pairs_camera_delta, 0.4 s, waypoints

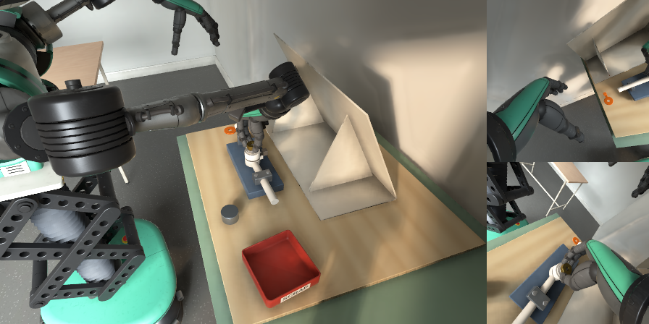R 21 -43 697, 5 74 67, -55 -54 64, 18, tips 15 32 124, 24 63 126, 6 66 125, -10 43 56, -22 42 51. L -127 -309 755, 4 74 67, -89 34 -31, 96, tips 15 12 123, 21 -106 124, 4 -106 125, -13 -107 122, -28 -104 102. Camera 533, -5 -74 -67

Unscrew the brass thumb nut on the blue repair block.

R: position x=+1 y=+0 z=-1 rotation rx=-0.5 ry=-3.6 rz=-2.7 grip=-15 thumb thumb_x=+0 thumb_y=+12 thumb_z=-4 index index_x=-1 index_y=-8 index_z=-2 middle middle_x=+0 middle_y=-8 middle_z=-3 ring ring_x=+0 ring_y=+0 ring_z=+0 little little_x=+1 little_y=+0 little_z=+0 | L: position x=+0 y=+0 z=-1
